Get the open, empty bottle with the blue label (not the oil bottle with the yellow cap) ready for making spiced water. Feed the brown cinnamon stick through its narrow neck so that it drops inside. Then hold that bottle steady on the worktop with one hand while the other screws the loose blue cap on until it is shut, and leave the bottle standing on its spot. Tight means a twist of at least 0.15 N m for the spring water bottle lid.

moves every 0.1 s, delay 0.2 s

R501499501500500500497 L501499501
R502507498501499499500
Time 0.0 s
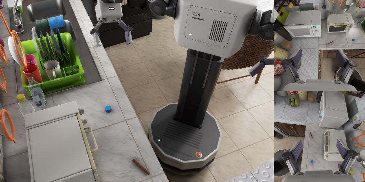C548 R481626415515568428411477460096e502566524 L583624369426558467466510593096e657567454

R504520493502497497492
R506538486504496494500 L500500501
R508553479505494492494
R508562476505494491500
R509564476504494491495 L500499501
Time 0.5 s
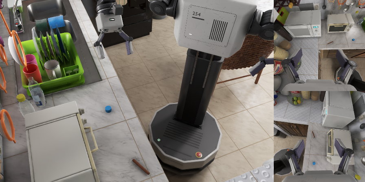C548 R483637411521570432412484456085e500568518 L584624369426558466466510593096e657567454

R510565478503495491500
R511565479502495492495
R510565479500496493500
R510565478499497494494
R510567478498498495500
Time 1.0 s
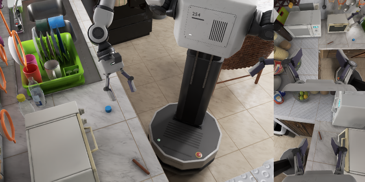C548 R488669398538570439415500447071e493581492 L583624369426559466466510593096e657567455

R509566479497498496495
R508566481496499497500
R509567482495500497494
R508566484494500498500
R509566485493501499500
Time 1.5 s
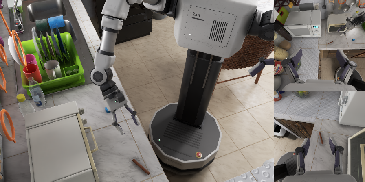C548 R492703387546564439418505443056e489605469 L583624368426559467466510593096e657567455

R507556487494501500500
R505544491495502501500
R503527495496501501500
R501511499498501501497
hold
